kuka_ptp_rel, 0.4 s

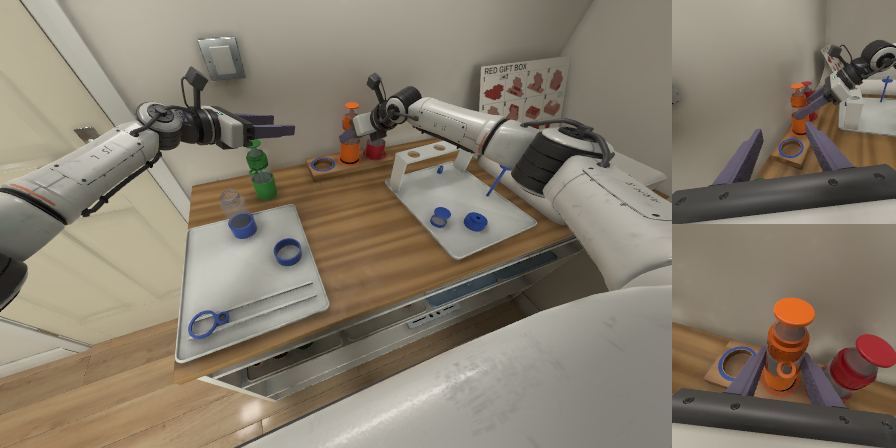R joints 79 40 -80 58 -109 37 14, 786 -316 978, 77 13 -62, 16 -99 -1, 57. L joints 81 12 -77 48 -53 33 -55, 729 -86 1077, 45 -83 -32, -88 -48 0, 72. Torso joints 374. Base. Head -20 49. Camera 144 -27 1340, 62 -23 -75, -34 -94 0

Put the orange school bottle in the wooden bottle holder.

R: PTP_REL {A1 -1.58, A2 -0.39, A3 -0.13, A4 -0.81, A5 -0.41, A6 -1.76, A7 -0.08}
R: GRIP(47.0)
